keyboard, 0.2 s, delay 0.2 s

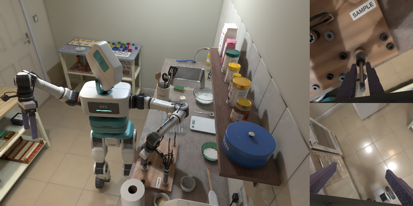R -598 784 746, -1 94 -34, -68 25 69, 128. L -26 1101 811, -20 97 13, -56 0 -83, 23. Base. Camera 1193, 2 61 79, 100 -4 0

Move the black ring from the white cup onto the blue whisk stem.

L> x1
